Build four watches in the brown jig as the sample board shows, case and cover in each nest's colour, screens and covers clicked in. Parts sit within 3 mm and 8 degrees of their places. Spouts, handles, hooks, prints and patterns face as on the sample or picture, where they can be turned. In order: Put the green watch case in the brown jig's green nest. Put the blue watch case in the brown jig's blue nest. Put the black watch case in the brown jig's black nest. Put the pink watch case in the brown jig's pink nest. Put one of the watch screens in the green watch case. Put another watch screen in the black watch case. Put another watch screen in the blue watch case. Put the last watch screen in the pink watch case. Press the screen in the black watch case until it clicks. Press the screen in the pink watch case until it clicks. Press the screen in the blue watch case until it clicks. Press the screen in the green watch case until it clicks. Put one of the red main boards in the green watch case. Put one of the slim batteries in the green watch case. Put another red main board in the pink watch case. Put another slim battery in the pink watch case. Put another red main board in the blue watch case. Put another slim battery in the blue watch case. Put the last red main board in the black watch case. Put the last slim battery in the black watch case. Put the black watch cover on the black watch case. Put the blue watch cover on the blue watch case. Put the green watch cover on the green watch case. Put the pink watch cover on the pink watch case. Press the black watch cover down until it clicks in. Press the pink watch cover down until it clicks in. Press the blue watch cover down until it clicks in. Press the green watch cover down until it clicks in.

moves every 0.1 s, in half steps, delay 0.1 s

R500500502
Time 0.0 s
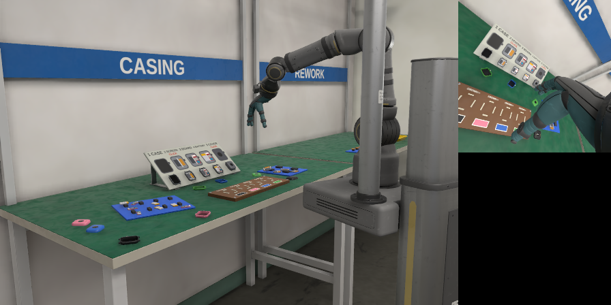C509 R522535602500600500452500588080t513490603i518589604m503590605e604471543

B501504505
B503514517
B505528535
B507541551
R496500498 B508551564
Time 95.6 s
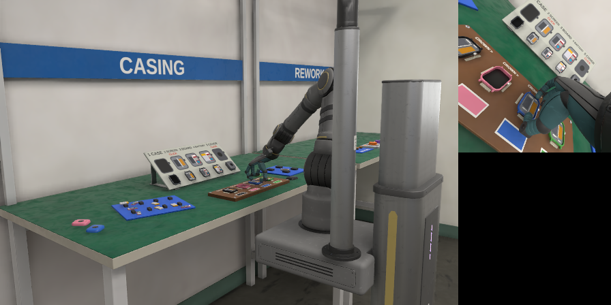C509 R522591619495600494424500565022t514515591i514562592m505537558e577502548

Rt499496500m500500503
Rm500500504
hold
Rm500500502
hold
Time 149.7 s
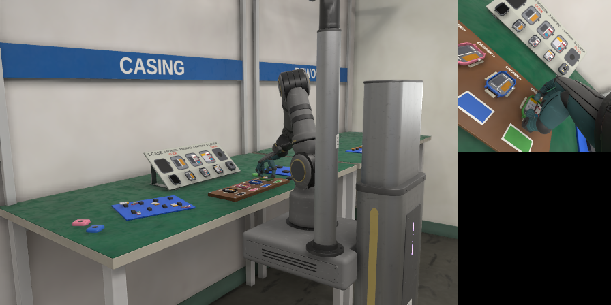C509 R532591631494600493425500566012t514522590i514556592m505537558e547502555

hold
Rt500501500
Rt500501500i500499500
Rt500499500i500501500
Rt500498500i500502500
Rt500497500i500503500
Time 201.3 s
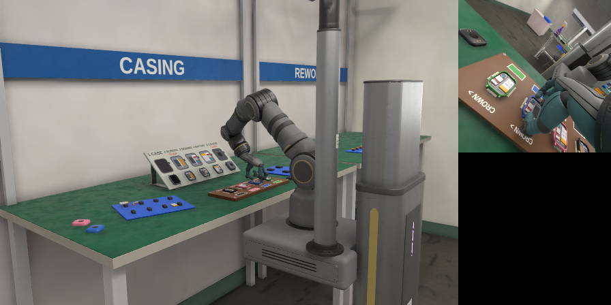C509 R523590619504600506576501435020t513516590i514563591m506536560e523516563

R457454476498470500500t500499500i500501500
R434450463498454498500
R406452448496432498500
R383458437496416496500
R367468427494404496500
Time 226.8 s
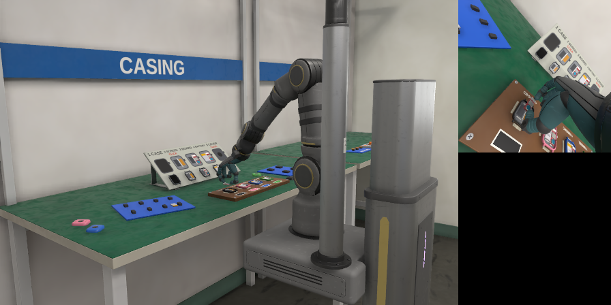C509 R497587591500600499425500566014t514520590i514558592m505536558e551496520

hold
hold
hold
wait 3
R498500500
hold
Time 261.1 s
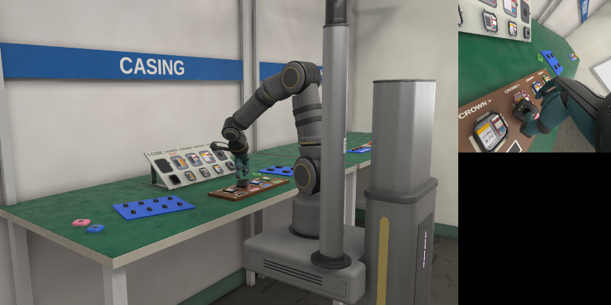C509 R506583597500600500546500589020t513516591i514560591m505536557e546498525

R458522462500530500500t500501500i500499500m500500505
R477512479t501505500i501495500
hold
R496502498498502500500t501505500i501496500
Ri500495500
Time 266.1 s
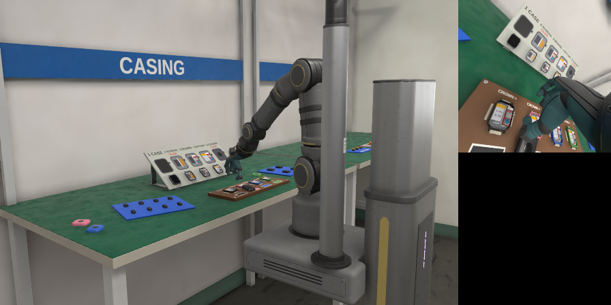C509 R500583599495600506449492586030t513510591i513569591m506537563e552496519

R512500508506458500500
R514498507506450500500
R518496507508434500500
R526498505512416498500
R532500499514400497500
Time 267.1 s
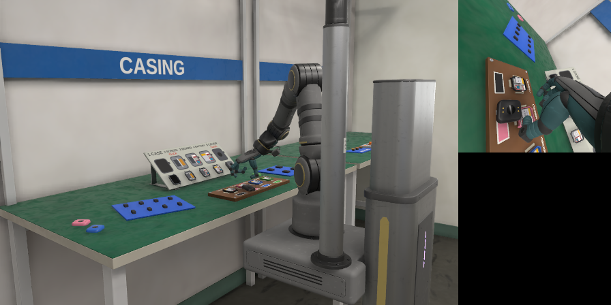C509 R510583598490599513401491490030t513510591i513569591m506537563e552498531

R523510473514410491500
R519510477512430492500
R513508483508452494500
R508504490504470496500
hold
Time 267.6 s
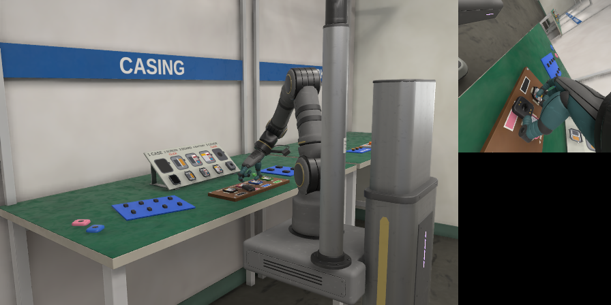C509 R514585593487598516422500438030t513510591i513569591m506537563e550501537

R500500500
hold
hold
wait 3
R498510502502498500500
R494522504504496498500
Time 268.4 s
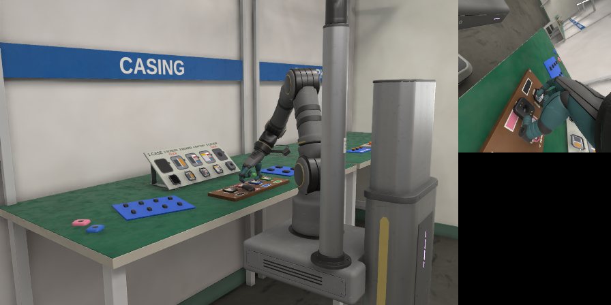C509 R515586593487598515423500436030t513510591i513569591m506537563e550501538

R494532504506496498500
R492534506506496498500
R494528504
R496520504
hold
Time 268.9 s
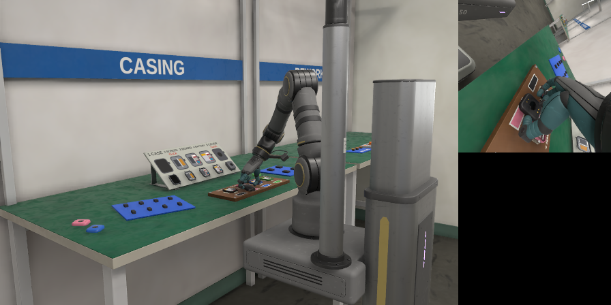C509 R513592594488598518425503434030t513510591i513569591m506537563e549502541

hold
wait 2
Rt500506499i500495500
hold
Ri500495500
Ri501495500
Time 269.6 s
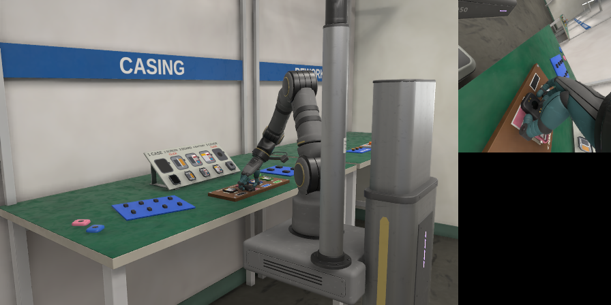C509 R513592594488598518425503434023t513515590i513565591m506537563e549502541

Rt500500501i500499500
Rt500499500i500498499m500500498
Rm500500497
Rt500502500i500498500
Rm500500497
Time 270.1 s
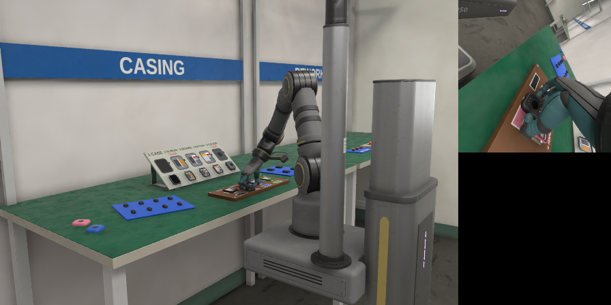C509 R513592594488598518425503434023t513514590i514563591m506537561e549502541

hold
Ri500498500m500500498
hold
Rt501503499
R500492500i500497499m500500499
R498482500
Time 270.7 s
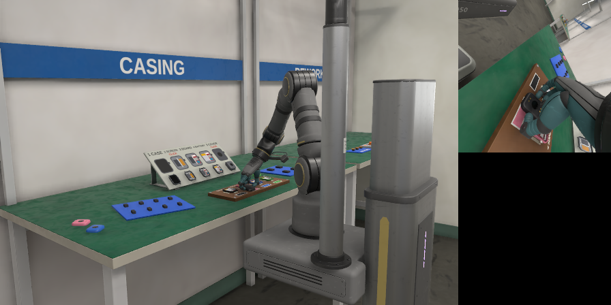C509 R513592594488598518425503434022t513515591i514563592m506537558e549502541

R492464498498498498500
R482452497494494494500
R462456492488490490500
R443470486483486487500
R429496483479482485500
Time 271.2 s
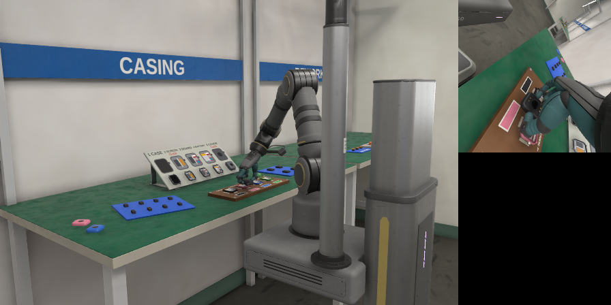C509 R510585593490599514427503431021t514515590i514562591m506537557e548502540

R427514483477482483500
R439522486481484487500
R458520490486488491500
R476512495
hold
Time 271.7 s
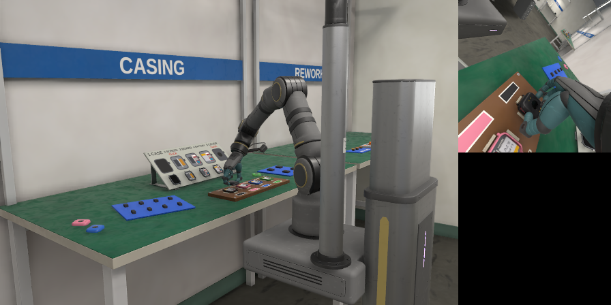C509 R499587589499600502435501424021t514515590i514562591m506537557e542507546

hold
R500500500
hold
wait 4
R500506500
R500512502
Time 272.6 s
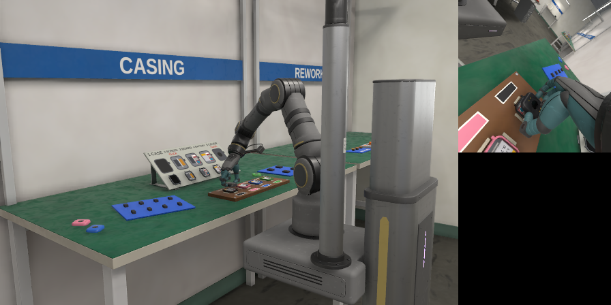C509 R497588589500600500436500423021t514515590i514562591m506537557e541508547

R500516502500498498500
R500516502
R500512502
R500508500500500500500
hold
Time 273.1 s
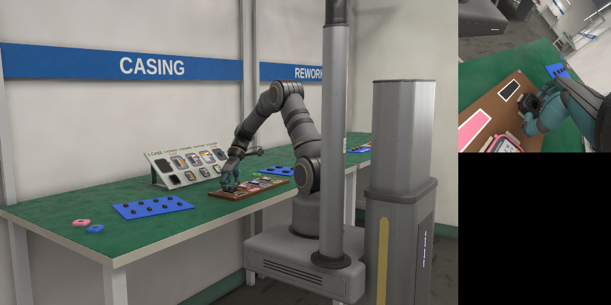C509 R497591589501600500437500423021t514515590i514562591m506537557e540509548

hold
hold
Rt499502500i500498500
Rt500501500i500499500
Rt500499500i500501500
Rt500498500i500501500
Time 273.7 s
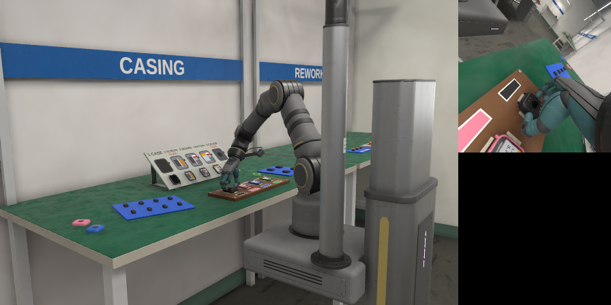C509 R497591589500600500436500423022t513515591i513563592m506537557e540509548

Rt500497500i500502500
Rt499497500i499502500
Rt499496500i499504500
Rt499498500m500500502
Rt500499500m500500504
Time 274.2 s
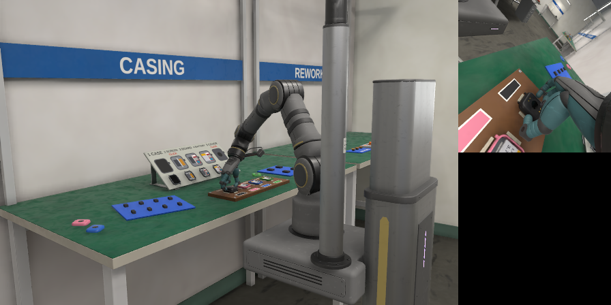C509 R497591589500600500436500423028t513511591i513567592m506537557e540509548

hold
Rm500500503
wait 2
R500492502t500499500i500501500m500500501
R498484500
R492472494500502500500
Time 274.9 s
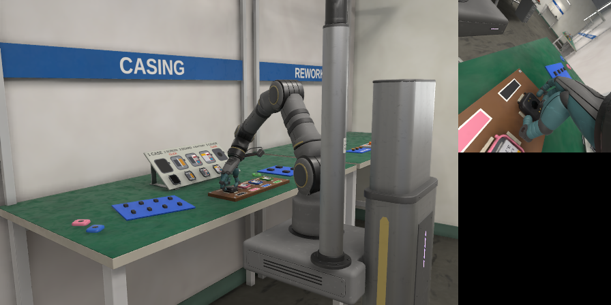C509 R497591589500600500436500423029t513511591i513568592m506537562e540509548

R481462483500506500500
R461454466500514500500
R440450444500520500500
R413452423500528500500
R392458404500534500500
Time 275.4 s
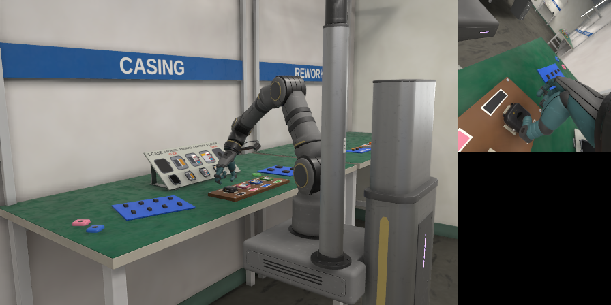C509 R491582583500600500431501428030t513510591i513569592m506537562e541504540

R380470391498540500500
R373482385498542502500
R371490383498542502500
R369496381500542502500
R369498381500542500500
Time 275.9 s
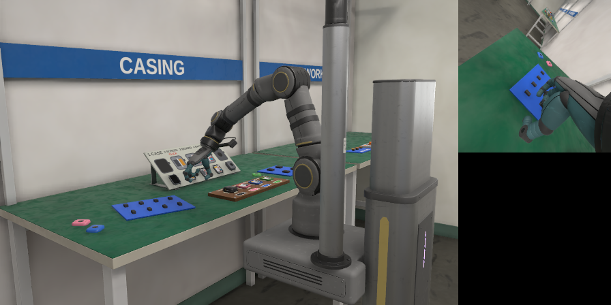C509 R466578561501600500414500450030t513510591i513569592m506537562e540499528

R367500381500544500500
R367500383500544502500
R367502383500544502500
R367510383500542502500
R367522381500542502500
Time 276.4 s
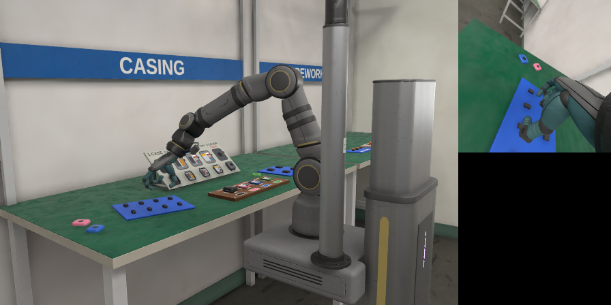C509 R440578536501600500402501478030t513510591i513569592m506537562e532501523

R369534383502542502500
R373542387502542502500
R388544400502536502500
R405544416502530502500
R432536441502522502500
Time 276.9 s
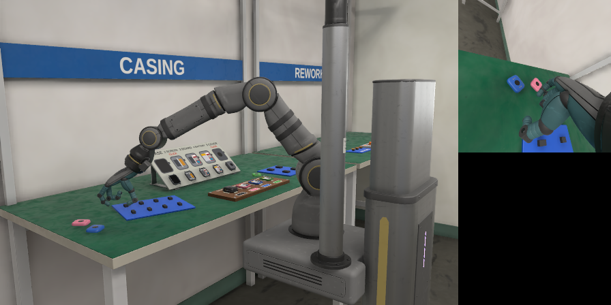C509 R417584514501600499400501504030t513510591i513569592m506537562e516509512

R454526462502516502500
R475514483
R490506494
hold
R500500502
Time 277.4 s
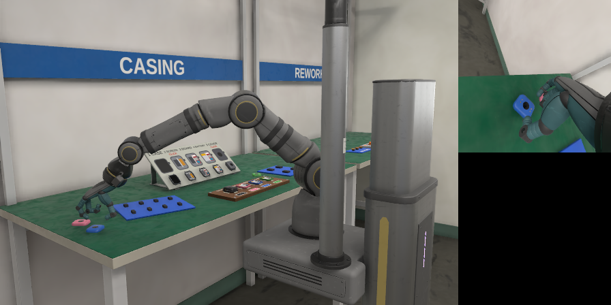C509 R408589505500600500401500515030t513510591i513569592m506537562e508517504

hold
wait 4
R498510502
R494522502500502500500
R492532500
R494532500
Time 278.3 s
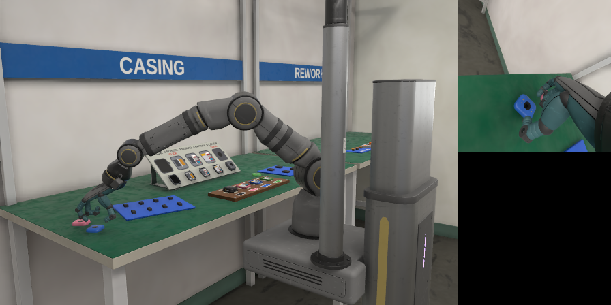C509 R407591506501600500401501515030t513510591i513569592m506537562e508517504

R496526500
R498520502
hold
hold
hold
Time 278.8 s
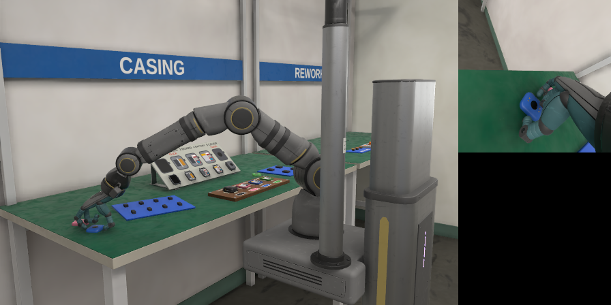C509 R406596505500600500401500516030t513510591i513569592m506537562e505520503

R502500502t500502500i500497500
Rt501505500i501495500
hold
Rt501505500i501495500
Ri500495500
Ri500495500
Rt499499500i500499500
Rt499500499i500499499m500500498
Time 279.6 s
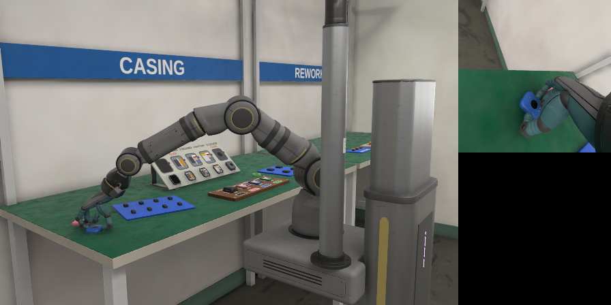C509 R406596505500600500401500516022t514515591i514562592m506537562e506520503

Rt500502499i501497499m500500497
hold
Rm500500497
hold
hold
R500490500m500500499
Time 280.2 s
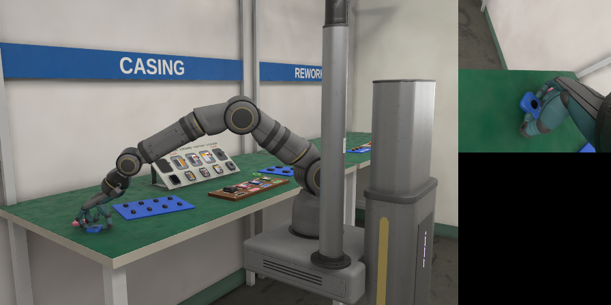C509 R406596506500600500401500516022t514515590i514562591m506537558e506520503

R502478502
R508460508
R519444519500496500500
R538434539500490500500
R558430558500486500500
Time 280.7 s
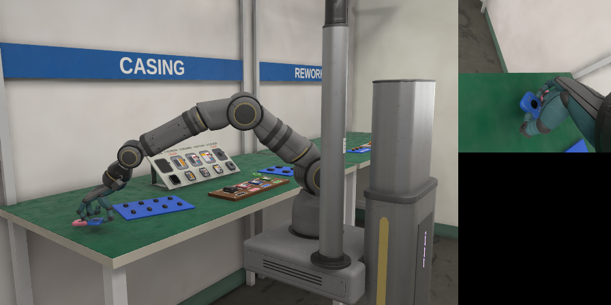C509 R409589508500600500401500514021t514515590i514562591m506537557e509516506

R583432581500480500500
R602440596500474500500
R616458609500470500500
R623474615500468500500
R627488619500468498500e586466545
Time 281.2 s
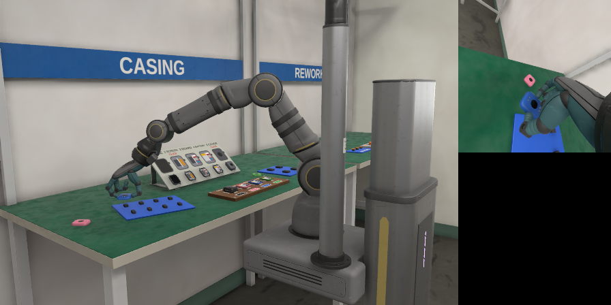C509 R425578524500600500400500499021t514515590i514562591m506537557e523505516

R627494619500468498500e573474531
R627498619498468498500
R625500619498468500500
R625500619498468500500
R625500621500468500500
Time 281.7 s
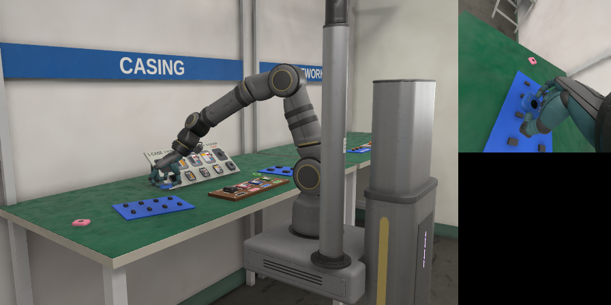C509 R453577551500600500403500475021t514515590i514562591m506537557e539499525

R625500621500468500500
R625500621500468498500
R627500619500468498500
R627500619500468498500
R627502619500468500500
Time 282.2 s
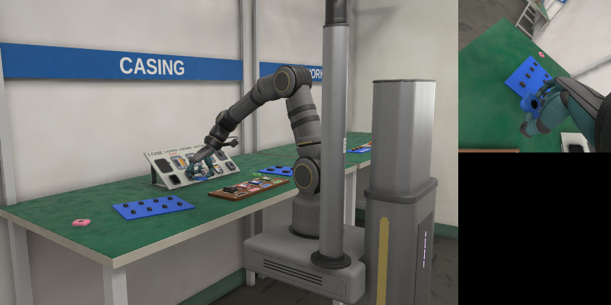C509 R478577576500600500411500454021t514515590i514562591m506537557e542500533

R625504619500468500500
R625512619500468498500
R625520619500468498500
R623530617500468498500
R619536611500470500500
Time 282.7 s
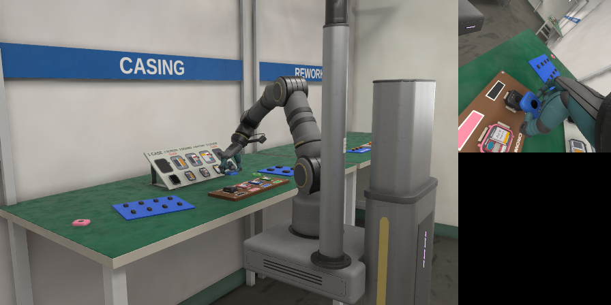C509 R500579598500600500423500437021t514515590i514562591m506537557e543506545

R606538598500474500500
R589538582500478500500
R564532559500484498500
R544524540500488498500
R523512521
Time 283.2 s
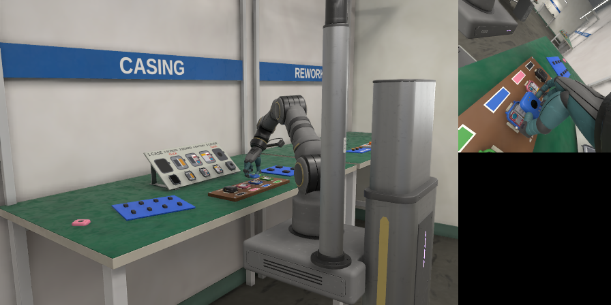C509 R519587616500600499434499425021t514515590i514562591m506537557e546520563

hold
hold
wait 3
R498500500
R496498500
hold
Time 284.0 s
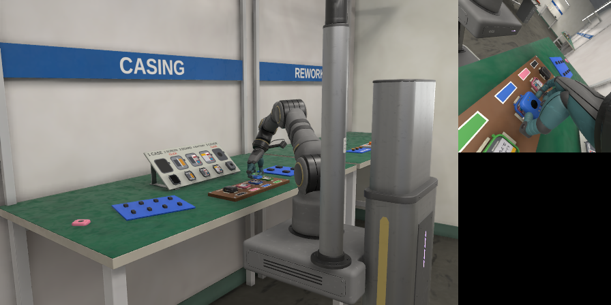C509 R521588618500600500436500423021t514515590i514562591m506537557e547524565

hold
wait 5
R500508502500502500500
R502514502
R502518502
R502516500500502500500
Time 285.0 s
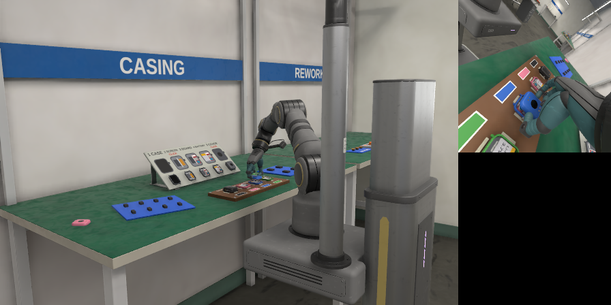C509 R521588618500600500435500424021t514515590i514562591m506537557e546524565

R500512500
R500508500
hold
hold
hold
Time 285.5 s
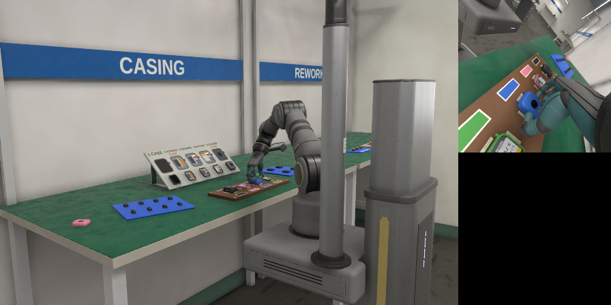C509 R521591618500600500435500424021t514515590i514562591m506537557e547525566

hold
hold
R500500500
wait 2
Ri500499500
Rt501500500i500499500
Rt500499500i500501500
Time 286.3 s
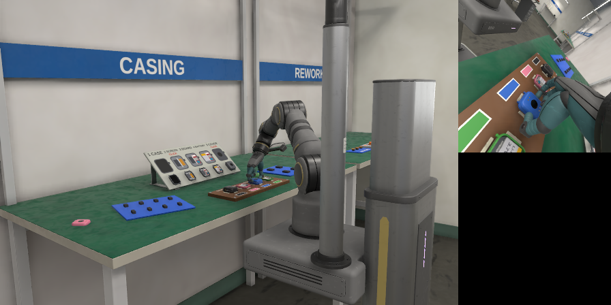C509 R521591618500600500435500424021t514516590i514563592m506537557e547525566

Rt500498500i500502500
Rt499497500i500502500
Rt499497500i500503500
Rt498497500i499504500m500500501
Rt499498500m500500503
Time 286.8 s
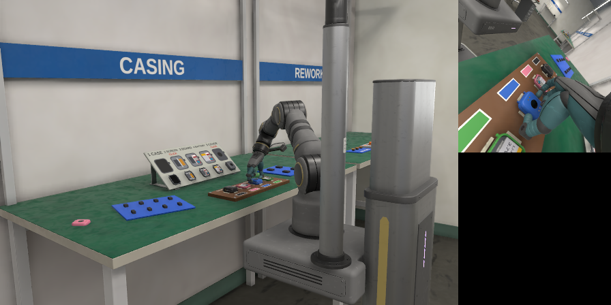C509 R521591618500600500435500424026t513512591i514566592m506537557e547525566

Rm500500504
hold
hold
Rm500500501
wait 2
R500494500t500497502i499503502
R500488500
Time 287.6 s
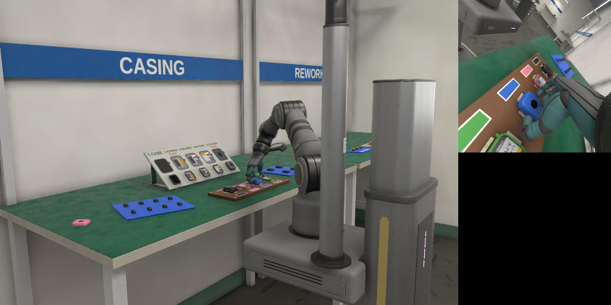C509 R521591618500600500435500424029t513511591i513568592m506537562e547525566

R502478506500508500500t501497501i500502501
R503470514500518500500t500499501
R505464528500538500500
R506462542502558500500
R506464560502584500500
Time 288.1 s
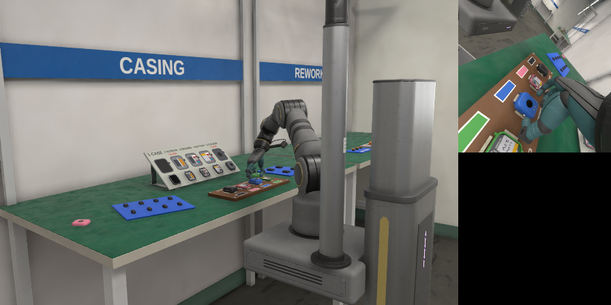C509 R522586621500600500426500433033t513508593i513571593m506537562e548523565

R509468574500602500500
R509476584500616500500
R512486590500622500500e499478482
R512494592502626500500e489476478
R512500592502628500500e479478479
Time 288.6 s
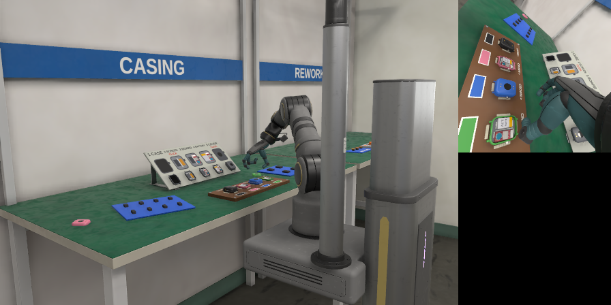C509 R523581636501600499400501500033t512508593i513571593m506537562e550520562

R512508592502628500500e471484481
R512514592502628500500e459494488
R510524590502626500500e446508496
R510528588502622500500
R507532578504608500500
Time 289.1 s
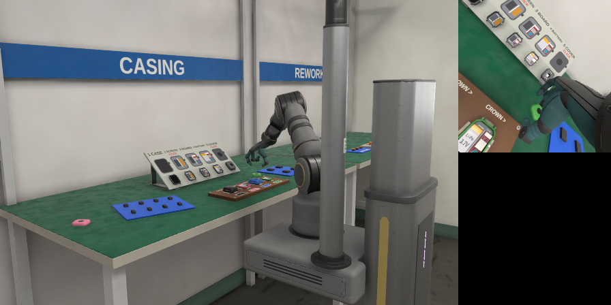C509 R525583653500600499431501572033t512508593i513571593m506537562e544518560

R507530566504590498500
R504524548504566498500
R501516532502544498500
R501510518502524498500
hold
